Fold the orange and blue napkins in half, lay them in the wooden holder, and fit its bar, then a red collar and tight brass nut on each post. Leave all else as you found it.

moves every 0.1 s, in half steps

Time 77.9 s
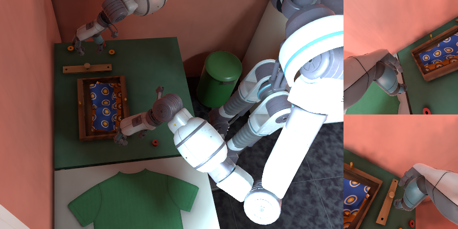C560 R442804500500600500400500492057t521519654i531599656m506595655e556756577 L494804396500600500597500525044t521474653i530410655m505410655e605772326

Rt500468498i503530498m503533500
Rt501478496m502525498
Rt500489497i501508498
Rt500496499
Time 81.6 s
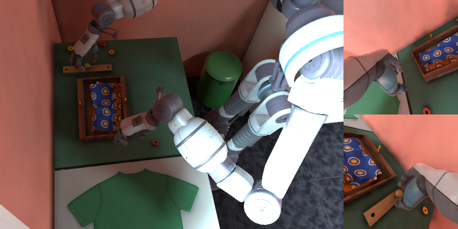C560 R436826499500600500422500438044t521526654i534590655m509591655e550752576 L494804396500600500597500525044t521474653i530410655m505410655e605772327

R500526500
R500524500
R500514500
hold
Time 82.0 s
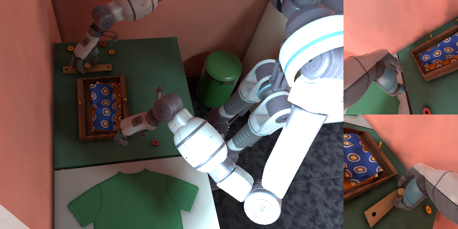C560 R436830499500600500422500438044t521526654i534590655m509591655e550754575 L494804396500600500597500525044t521474653i530410655m505410655e605772327

hold
Rt500503500i500499500m500498500
Rt500506500i500495500m500495500
Rt500506500m500495500
Rt500506500i500495500m500495500
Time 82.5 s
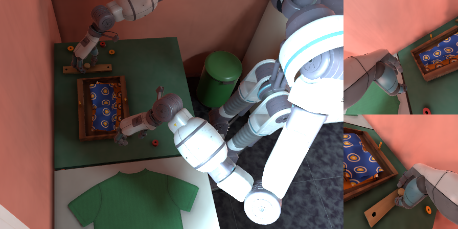C560 R436830499500600500422500438034t521532654i534586655m509586655e550754575 L494804396500600500597500525044t521474653i530410655m505410655e605772327

Rt500505500i500495500m500495500
Rt500505500i500495500m500495500
Rt500505500i500495500m500495500
Rt500506500i500495500m500495500
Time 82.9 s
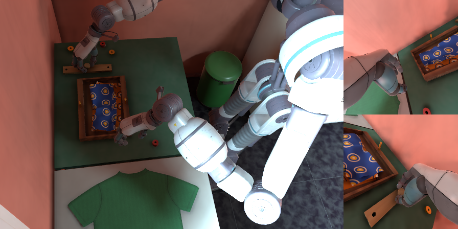C560 R436830499500600500422500438022t522537654i534579655m509580655e550754575 L494804396500600500597500525044t521474653i530410655m505410655e605772327

Rt500501500i500495500m500495500
Ri500495500m500499499
Rt500507498i500498499m500497498
Rt501518495i499496498m500494497
